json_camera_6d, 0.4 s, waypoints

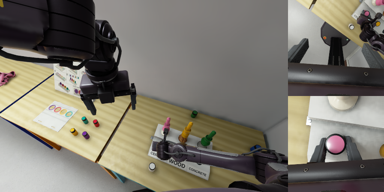R 107 304 777, 7 26 96, 99 11 -10, 36. L -93 36 388, 0 66 75, 99 -12 11, 110. Base. Camera 1651, 0 -66 -75
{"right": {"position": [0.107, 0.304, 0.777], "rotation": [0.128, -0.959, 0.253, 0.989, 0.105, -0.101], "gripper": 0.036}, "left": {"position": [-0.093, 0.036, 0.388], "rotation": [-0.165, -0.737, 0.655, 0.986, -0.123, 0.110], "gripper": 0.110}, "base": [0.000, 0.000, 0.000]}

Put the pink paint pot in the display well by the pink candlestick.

{"right": {"position": [0.107, 0.305, 0.778], "rotation": [0.128, -0.959, 0.254, 0.989, 0.105, -0.101], "gripper": 0.061}, "left": {"position": [-0.093, 0.036, 0.388], "rotation": [-0.165, -0.738, 0.654, 0.986, -0.122, 0.110], "gripper": 0.110}, "base": [0.000, 0.000, 0.000]}
